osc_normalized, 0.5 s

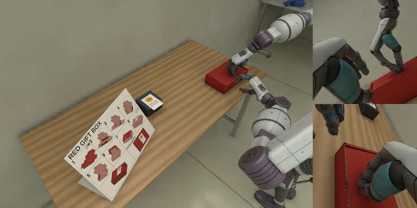R 633 1 873, 12 -6 -99, 52 85 1, 0, tips 19 54 151, 31 62 154, 6 63 154. L 520 106 898, 80 -11 -59, -58 8 -81, 36, tips 21 -30 153, 30 -86 155, 6 -86 154. Base. Camera 144 1055 1697, 54 -43 -72, -65 -76 -4

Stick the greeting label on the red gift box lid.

[0.012, -0.028, 0.149, -0.001, 0.007, 0.007, 1.00, -0.014, -0.094, 0.029, 0.007, 0.063, 0.027, -0.004, 0.034, 0.013, 0.189, 0.667, 0.118, 0.002, 0.011, 0.073, 0.38, 0.000, 0.000, 0.000, 0.000, 0.000, 0.000, 0.000, 0.000, 0.000, 0.000, 0.000, 0.000]
